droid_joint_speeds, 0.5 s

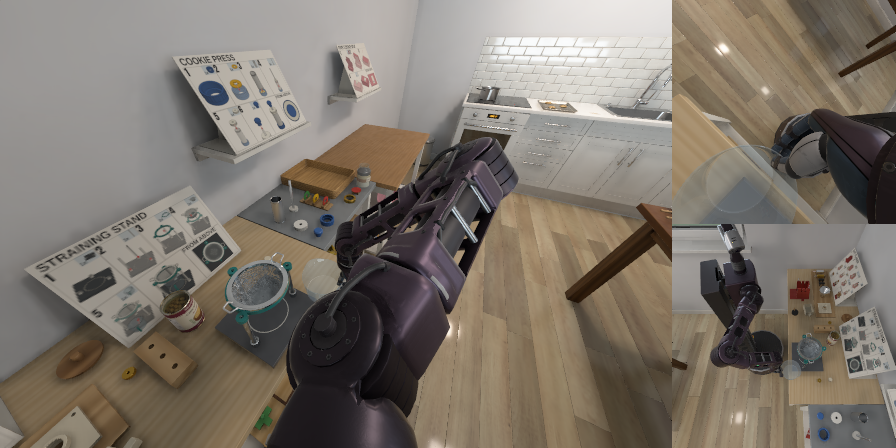R joints 63 124 -111 127 -105 50 14, 132 -459 924, 55 -8 -83, -82 12 -56, 1, tips 13 31 104, 20 44 105, 6 44 105, -8 35 48, -18 34 44. Torso joints 742. Base. Head -77 40. Camera 67 -87 1473, 17 -74 -65, -98 -22 0

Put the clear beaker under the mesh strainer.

[0.14, -0.49, -0.19, 0.30, -0.55, 0.20, 0.60, 1.00, 0.000, 0.000, 0.000, 0.000, 0.000, 0.000, 0.000, 0.000, 0.000, 0.000, 0.000, 0.000, 0.000, 0.000, 0.000, 0.000, 0.000, 0.000, 0.000, 0.00, 0.00]
